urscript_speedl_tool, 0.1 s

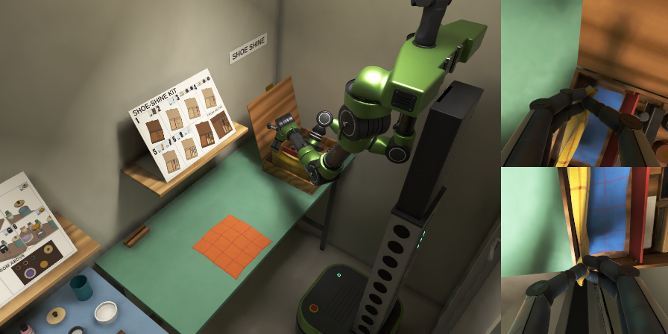R 283 1242 1455, -5 100 4, 62 0 78, 0, tips 0 -5 141, 12 6 144, -12 6 144. L 131 1243 1575, -26 96 12, 40 0 92, 0, tips 0 5 142, 12 -6 144, -12 -6 144. Base. Camera 2240, 0 66 75, 100 0 0

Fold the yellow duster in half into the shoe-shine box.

speedl(in_tool([0.000, -0.013, 0.010, 0.00, 0.00, 0.00]), a=5) # right
rq_move(255) # right
set_thumb([0.000, 0.000, 0.000]) # right
set_index([0.000, 0.000, 0.000]) # right
set_middle([0.000, 0.000, 0.000]) # right
speedl(in_tool([0.004, -0.011, 0.011, 0.00, 0.00, 0.00]), a=5) # left
rq_move(255) # left
set_thumb([0.000, 0.000, 0.000]) # left
set_index([0.000, 0.000, 0.000]) # left
set_middle([0.000, 0.000, 0.000]) # left
set_base([0.000, 0.000, 0.00])
